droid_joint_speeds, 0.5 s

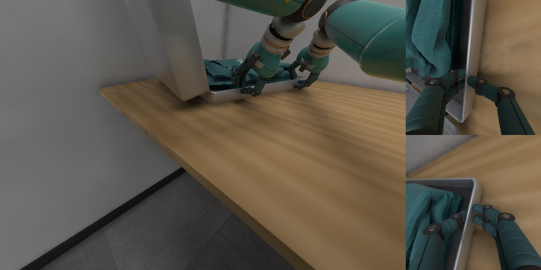R joints 80 9 28 48 -16 -63 132, 802 -265 31, 65 -12 -75, -58 -72 -38, 3, tips 0 -15 144, 12 6 146, -12 5 146. L joints 105 9 -77 49 -128 83 -77, 652 -50 32, 47 25 -84, -67 -52 -53, 0, tips 0 -2 139, 12 -17 147, -12 -17 148. Torso joints 420. Base. Head 8 34. Camera 189 13 170, 82 12 -56, 14 -99 0

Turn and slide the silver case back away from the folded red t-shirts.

[0.00, 0.00, 0.00, 0.00, 0.00, 0.00, 0.00, 1.00, 0.000, 0.000, 0.000, 0.000, 0.000, 0.000, 0.000, 0.000, 0.000, 0.00, 0.01, 0.00, 0.01, 0.00, 0.00, 0.00, 1.00, 0.000, 0.000, 0.000, 0.000, 0.000, 0.000, 0.000, 0.000, 0.000, 0.000, 0.005, -0.015, 0.023, 0.00, 0.00]
